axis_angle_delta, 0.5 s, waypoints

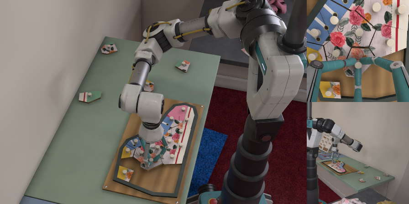R 367 7 34, 0 0 -100, -57 82 0, 9, tips 0 -10 199, 9 6 200, -11 7 199. Base. Camera 462 1004 1420, -7 -68 -73, -100 9 1

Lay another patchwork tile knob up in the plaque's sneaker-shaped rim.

position: -0.1 -0.3 -0.3; rotation: 0.84 -0.48 0.27 0.1; gripper: 1.3; thumb: 0.0 -0.2 0.0; index: 0.1 0.1 0.0; middle: -0.1 0.1 0.0
base: 0.0 0.0 0.0
